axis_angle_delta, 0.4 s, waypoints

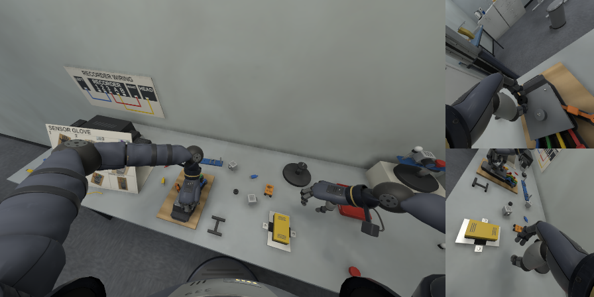R 340 -329 143, 0 0 -100, 64 77 -1, 30, tips 15 24 125, 24 70 125, 7 70 125, -10 40 66, -21 39 60. L 380 139 69, 0 -2 -100, 98 -19 0, 18, tips 16 -30 124, 24 -63 125, 6 -63 125, -10 -43 56, -22 -42 51. Base. Head 0 48. Camera 129 -1 690, 67 0 -74, 0 -100 0

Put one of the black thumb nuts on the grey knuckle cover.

right position: 0.0 0.0 0.0; gripper: 3.0; thumb: 0.0 0.0 0.0; index: 0.0 -0.1 0.0; middle: 0.0 0.0 0.0; ring: 0.0 0.0 0.0; little: 0.0 0.1 -0.1
left position: 0.0 0.0 0.0; rotation: 0.00 -0.01 -1.00 37.8; gripper: 0.3; thumb: -0.1 -1.2 -0.3; index: -0.2 0.8 -0.2; middle: 0.1 0.6 -0.3; ring: 0.0 0.0 0.0; little: 0.1 0.1 0.1
base: 0.0 0.0 0.0
